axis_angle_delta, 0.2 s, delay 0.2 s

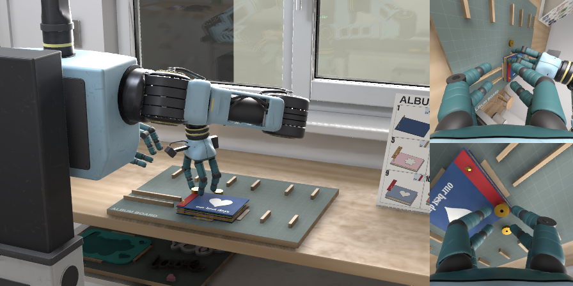R 413 -146 857, 7 -4 -100, 59 81 0, 31, tips 18 -23 131, 19 24 131, -19 23 130, -19 -23 131. L 427 13 916, 3 -78 -62, -3 -62 78, 31, tips 19 23 131, 19 -24 131, -19 -24 131, -19 24 131. Base. Camera -1130 -885 1513, 87 40 -30, 41 -91 -1

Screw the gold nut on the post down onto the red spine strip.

right position: -0.3 -0.3 -0.1; rotation: 0.00 0.00 -1.00 17.5; gripper: 1.7; thumb: 0.0 0.8 0.0; index: 0.0 -0.8 0.0; middle: 0.0 -0.7 0.1; ring: 0.0 0.6 0.0
left position: 0.0 0.0 0.0; gripper: 3.1; thumb: 0.0 0.1 0.0; index: 0.0 0.0 0.0; middle: 0.0 -0.1 0.0; ring: 0.0 0.0 0.0
base: 0.0 0.0 0.0
